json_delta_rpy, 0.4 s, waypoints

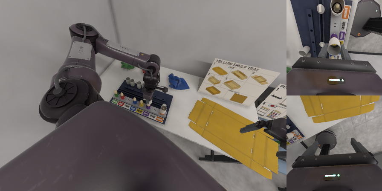R 452 -239 1140, 0 0 -100, 0 -100 0, 110. L 376 255 971, 0 0 -100, -93 -35 0, 41. Base. Head 44 57. Camera 106 49 1540, 39 38 -84, 69 -72 0

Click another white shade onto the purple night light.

{"left": {"position": {"x": -0.3, "y": 0.3, "z": -14.1}, "grip": 0.28}, "base": {"forward": 0.0, "left": 0.1, "turn_left": 0.0}, "head": {"pan": -0.1, "tilt": 0.0}}
